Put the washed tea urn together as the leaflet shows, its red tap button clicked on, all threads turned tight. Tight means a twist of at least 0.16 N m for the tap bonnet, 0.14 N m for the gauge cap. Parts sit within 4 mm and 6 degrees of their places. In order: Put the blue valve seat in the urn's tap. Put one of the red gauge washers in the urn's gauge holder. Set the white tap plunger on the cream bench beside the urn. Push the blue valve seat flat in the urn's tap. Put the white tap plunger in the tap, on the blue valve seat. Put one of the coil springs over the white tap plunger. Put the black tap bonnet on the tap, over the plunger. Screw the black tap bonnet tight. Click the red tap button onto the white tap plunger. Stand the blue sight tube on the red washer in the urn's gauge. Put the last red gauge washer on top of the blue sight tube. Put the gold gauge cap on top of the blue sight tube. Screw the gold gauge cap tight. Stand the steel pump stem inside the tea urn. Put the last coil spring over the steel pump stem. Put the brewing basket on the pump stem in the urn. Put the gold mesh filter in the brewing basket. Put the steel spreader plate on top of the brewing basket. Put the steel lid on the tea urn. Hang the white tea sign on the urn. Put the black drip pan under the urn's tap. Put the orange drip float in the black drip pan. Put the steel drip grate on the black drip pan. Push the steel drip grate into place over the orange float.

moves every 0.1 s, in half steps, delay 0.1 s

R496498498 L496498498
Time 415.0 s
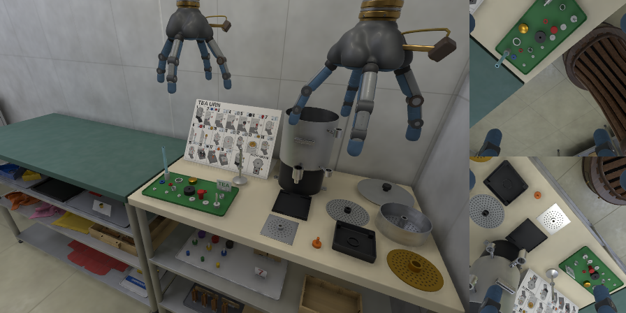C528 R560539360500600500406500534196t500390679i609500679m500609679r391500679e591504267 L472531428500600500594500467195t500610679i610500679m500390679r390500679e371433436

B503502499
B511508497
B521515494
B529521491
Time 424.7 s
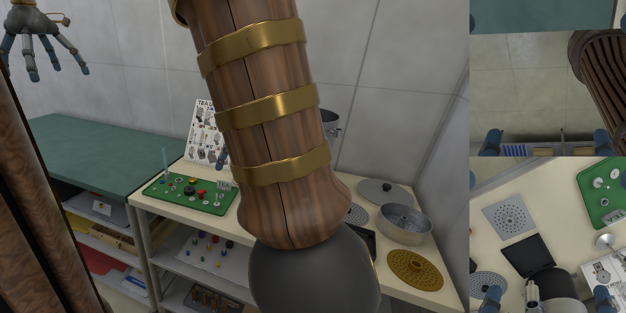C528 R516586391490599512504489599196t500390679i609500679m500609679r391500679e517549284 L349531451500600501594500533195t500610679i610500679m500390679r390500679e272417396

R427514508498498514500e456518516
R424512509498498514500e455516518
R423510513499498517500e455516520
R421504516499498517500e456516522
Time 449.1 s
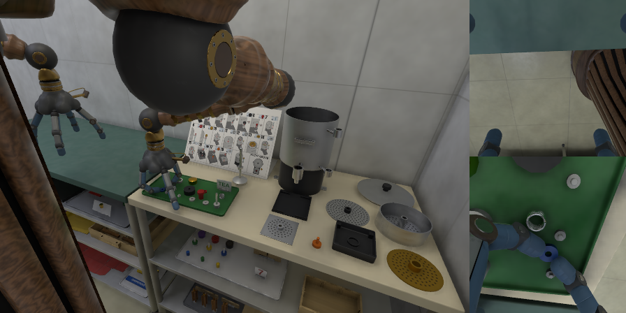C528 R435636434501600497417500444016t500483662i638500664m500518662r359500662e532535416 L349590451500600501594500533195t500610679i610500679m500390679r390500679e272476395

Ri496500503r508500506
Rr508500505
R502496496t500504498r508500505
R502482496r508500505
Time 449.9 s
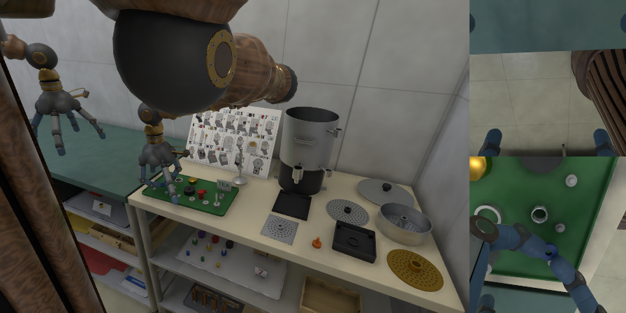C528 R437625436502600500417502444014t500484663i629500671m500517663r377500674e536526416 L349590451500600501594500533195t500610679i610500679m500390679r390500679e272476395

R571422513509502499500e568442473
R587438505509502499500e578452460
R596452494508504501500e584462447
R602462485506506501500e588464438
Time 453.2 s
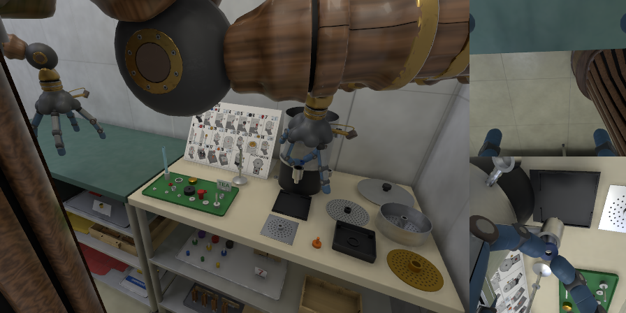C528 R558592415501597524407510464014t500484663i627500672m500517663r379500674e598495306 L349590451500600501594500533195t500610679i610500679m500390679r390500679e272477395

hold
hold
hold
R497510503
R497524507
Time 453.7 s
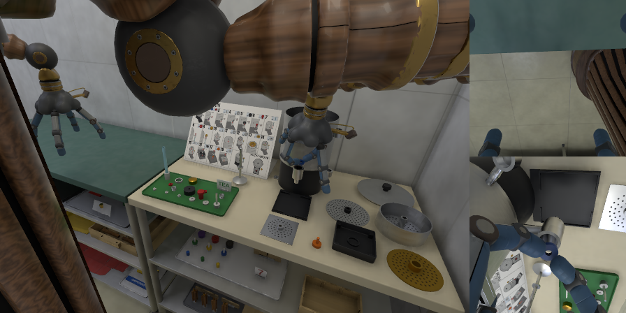C528 R558592416501597524407510464014t500484663i628500672m500517663r379500674e598496307 L349590451500600501594500533195t500610679i610500679m500390679r390500679e272477395

R497526507m499495498
R498522504
R498512499
hold
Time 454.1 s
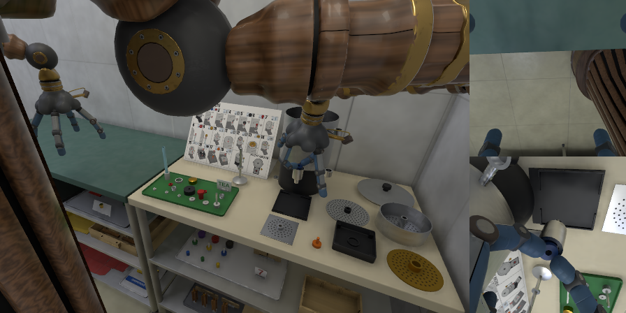C528 R557597417501597524407510464014t500483663i627500672m500517663r379500674e598499309 L349590451500600501594500533195t500610679i610500679m500390679r390500679e272477395

hold
hold
R500502500
hold
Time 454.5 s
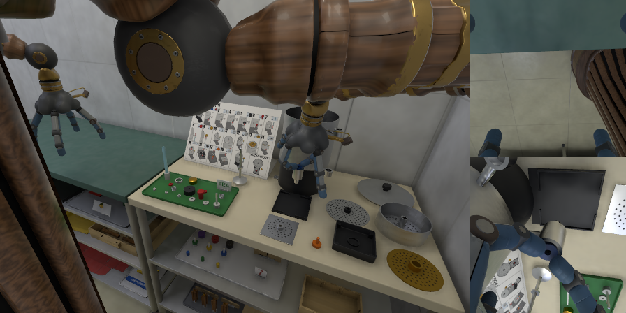C528 R557597417501597524407510464014t500483663i627500672m500517663r379500674e598500309 L349590451500600501594500533195t500610679i610500679m500390679r390500679e272477395

R498502499
hold
hold
R501502498
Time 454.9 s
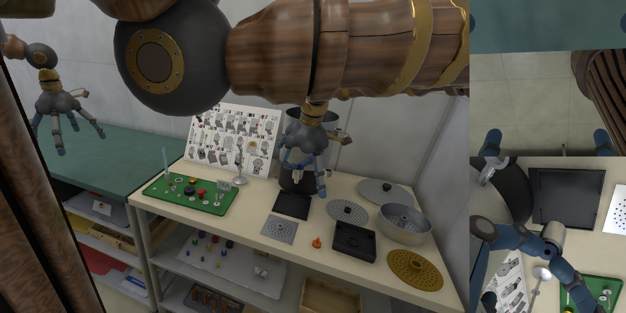C528 R557598417501597524407510464014t500483663i627500672m500516662r379500674e598500310 L349590451500600501594500533195t500610679i610500679m500390679r390500679e272477395

Rm500497499
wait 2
R501500498
hold
Rt500505496
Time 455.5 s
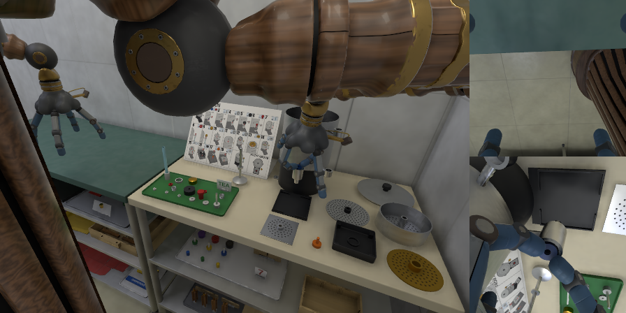C528 R557597417501597524407510464014t500483663i627500672m500516663r379500674e598500309 L349590451500600501594500533195t500610679i610500679m500390679r390500679e272477395

hold
Rt500503498i503500498m500498499
Rt500501500i501500500m500499500
Rt500499500m500501500
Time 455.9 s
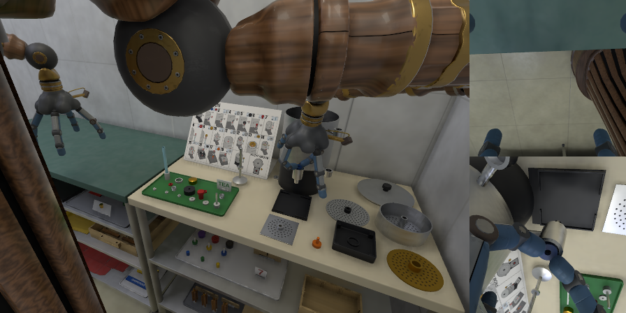C528 R557597417501597524407510464014t500483663i627500672m500517663r379500674e598500309 L349590451500600501594500533195t500610679i610500679m500390679r390500679e272477395

Rt500498500m500502500
Rt500497500i499500500m500503500
Rt500496500i498500502m500504501
R499498497t500493500i505500497m500510501r492500496
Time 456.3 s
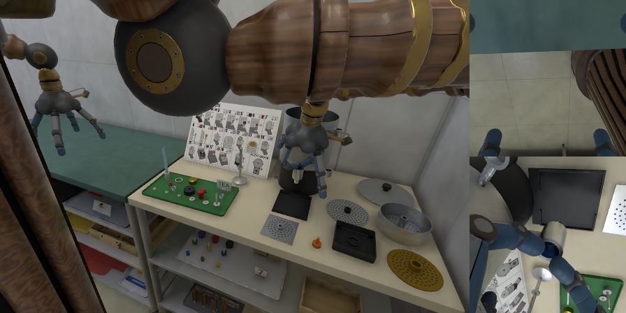C528 R557598417501597524407510464017t500481663i627500672m500517662r379500674e598500309 L349590451500600501594500533195t500610679i610500679m500390679r390500679e272477395

Rt500494500i513500491m500511502r486500492
Rm501511501r484500490
Rm501505501r485500490
Ri505500496m501500500r488500491
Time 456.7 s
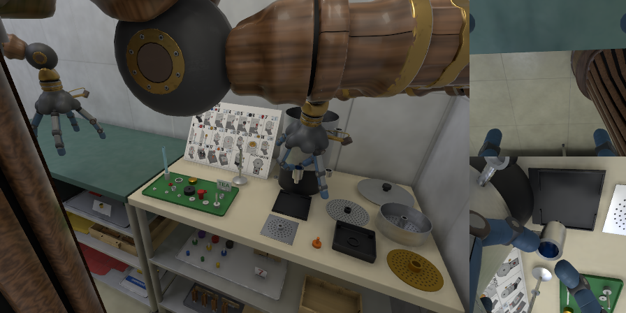C528 R557598417501597524407510464035t500474663i636500666m500528663r365500666e598500309 L349590451500600501594500533195t500610679i610500679m500390679r390500679e272477395

Ri505500496m500498500r492500493
Ri505500496r496500496
Ri505500496m500498500
Ri505500495r498500499
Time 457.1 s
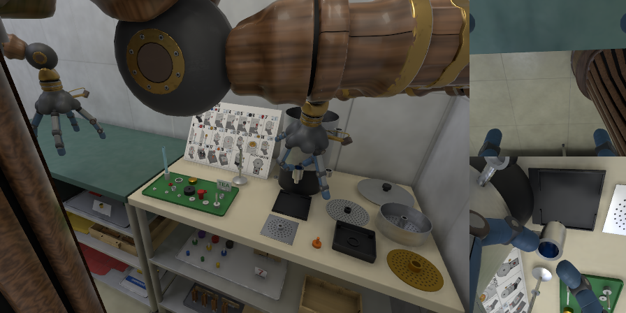C528 R557598417501597524407510464034t500474663i641500662m500527663r356500658e598500309 L349590451500600501594500533195t500610679i610500679m500390679r390500679e272477395

hold
R500492496t500505500m500496500
R499470491t500505497i503500497m500493496r502500502
R493458491500502500500t500501500i505500495m500499500r501500500
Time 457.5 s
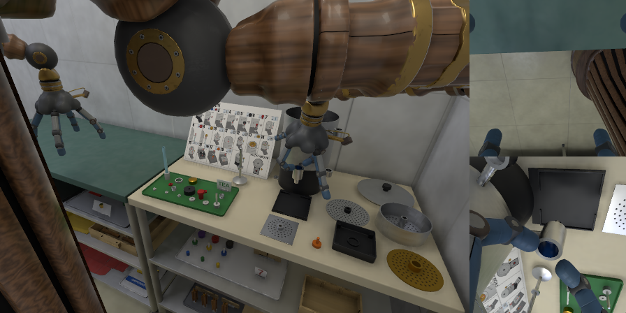C528 R557596417501597524407510464029t500476663i641500662m500525663r354500658e598498308 L349590451500600501594500533195t500610679i610500679m500390679r390500679e272477395

R479462493500506500500t500503498i505500495m500496498
R461482500497512501500t500511493i502500498m500484490r502500502
R439510511497518503500t500501500i505500495m500500501r497500497
R419530522497522503500t500506496i503500497m500490494r498500498e502530592
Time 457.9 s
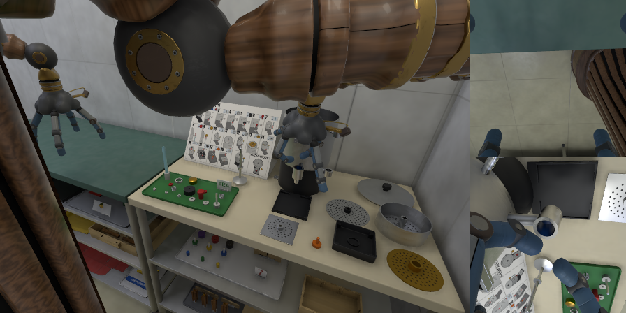C528 R551590417503597523405510471011t500484659i639500663m500515657r359500662e598497314 L349590451500600501594500533195t500610679i610500679m500390679r390500679e272477395

R408536528494526504500t500494505i509500492m500508506r495500496e500534611
R402534530494528504500e491542622
R401534532494528504500r495500496e484546624
R400536529494528504500i504500497r496500496
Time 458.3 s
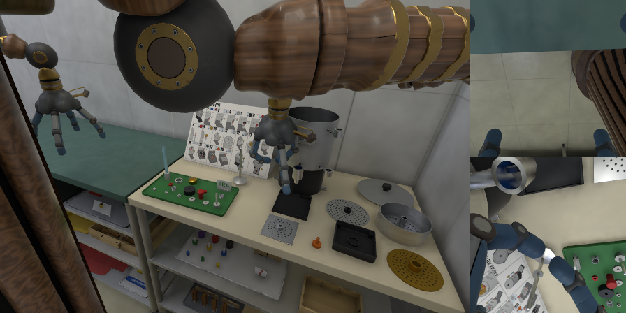C528 R530599423504598518401506491020t500480662i644500659m500519661r357500660e597506340 L349591451500600501594500533195t500610679i610500679m500390679r390500679e272477395

R402532530494530504500
R403536528494530504500i499500500
R405542524494532504500i499500500r499500499
R405546518493534506500i501500500e446562594
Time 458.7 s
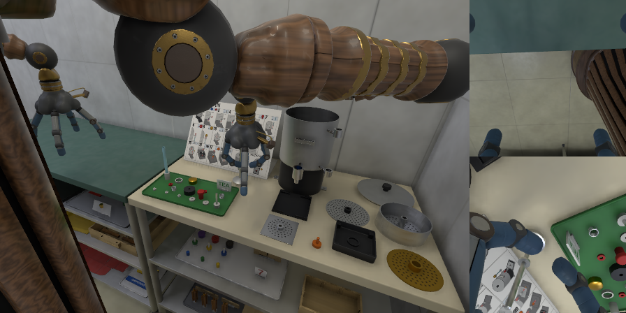C528 R508607430505599512401503514023t500479663i645500658m500521662r354500657e587519365 L349590451500600501594500533195t500610679i610500679m500390679r390500679e272476395

R408552512493536506500e446564581
R412556508493538506500i501500500e445570568
R414558502492540508500e444576554
R422554499492536508500e447570542
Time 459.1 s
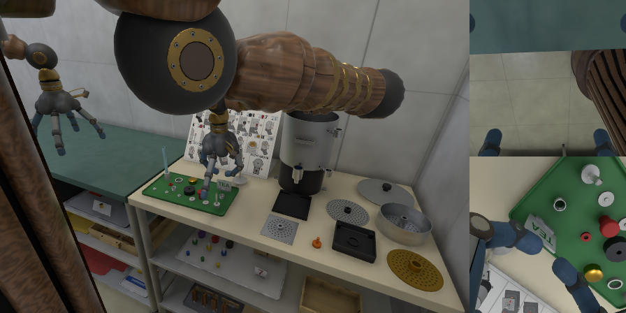C528 R488619433503600504409501542023t500479663i647500657m500521662r354500657e574535382 L349590451500600501594500533195t500610679i610500679m500390679r390500679e272476395

R442544497495528507500
R462528497497520503500
R484512497
hold
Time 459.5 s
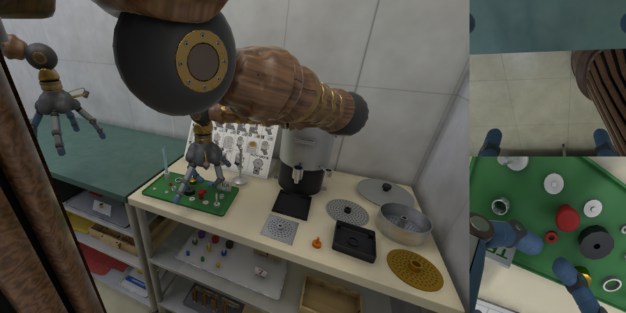C528 R476628433501600499419501559023t500479663i646500657m500521662r354500657e567543386 L349590451500600501594500533195t500610679i610500679m500390679r390500679e272476395

hold
hold
hold
hold
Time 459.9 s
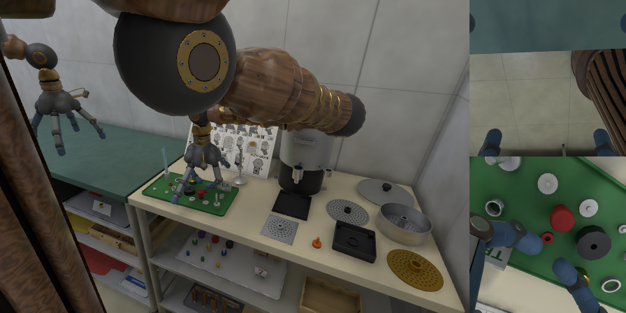C528 R476628433501600500419501559023t500479663i646500657m500521662r354500657e568543386 L349590451500600501594500533195t500610679i610500679m500390679r390500679e272476395

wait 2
R502516496501500503500
R502534494
R502538494
R502532496
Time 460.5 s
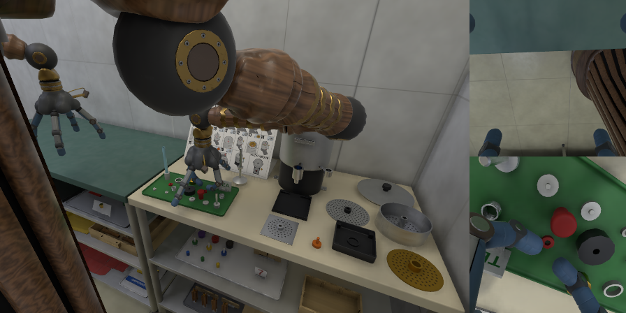C528 R476633432500600500419500559023t500479663i646500657m500521662r354500657e568547384 L349590451500600501594500533195t500610679i610500679m500390679r390500679e272476395

R501518498
hold
hold
Rt500504500m500496500
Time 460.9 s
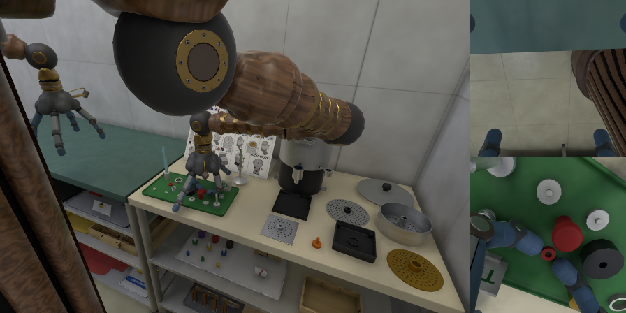C528 R476636432500600500419500559023t500479662i646500657m500521662r354500657e567548384 L349590451500600501594500533195t500610679i610500679m500390679r390500679e272476395

hold
Rt500504500m500496500
Rt500504500m500495500
Rt500504501
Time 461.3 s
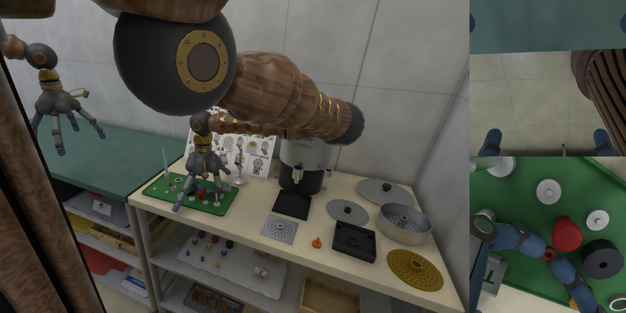C528 R476636432500600500419500559014t500483662i646500657m500517662r354500657e567548384 L349590451500600501594500533195t500610679i610500679m500390679r390500679e272476395

Rt500504501m500496501
Rt500500499m500499499r501500501
Rt500501497i497500503m500496496r506500505
R501502498t500502497i492500506m500495495r507500506
